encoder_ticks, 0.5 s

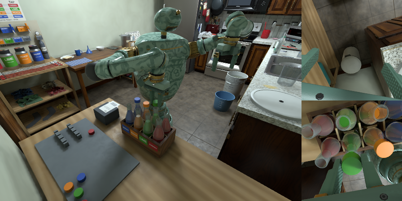R joints 102 44 -77 109 -130 130 77, 460 -196 234, 0 0 -100, -85 -53 0, 31. L joints 135 44 -97 106 163 -124 106, 427 199 349, 0 0 -100, 0 100 0, 110. Torso joints 295. Base. Camera 979 -406 615, -79 28 -55, 33 94 0
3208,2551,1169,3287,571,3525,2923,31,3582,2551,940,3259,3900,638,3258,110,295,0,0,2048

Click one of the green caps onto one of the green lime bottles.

3149,2560,1166,3307,550,3477,2953,22,3582,2551,940,3258,3901,638,3258,110,295,0,0,2048
